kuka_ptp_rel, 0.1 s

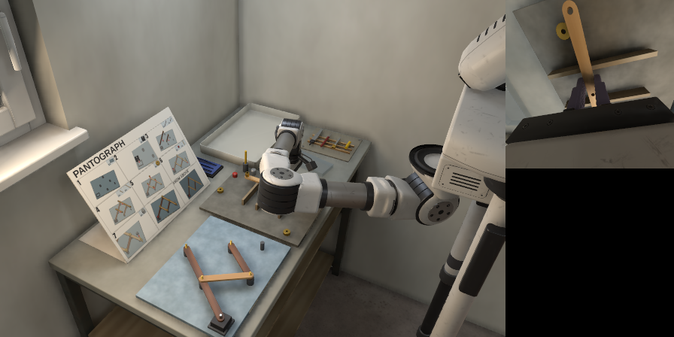R joints -40 98 96 117 86 81 -76, 657 -134 48, 0 0 -100, 0 100 0, 17. Torso joints 600. Camera 227 890 928, 39 -71 -59, -87 -48 1

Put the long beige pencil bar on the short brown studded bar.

PTP_REL {A1 -0.37, A2 0.36, A3 -0.62, A4 0.11, A5 -0.58, A6 0.39, A7 1.51}
GRIP(8.9)
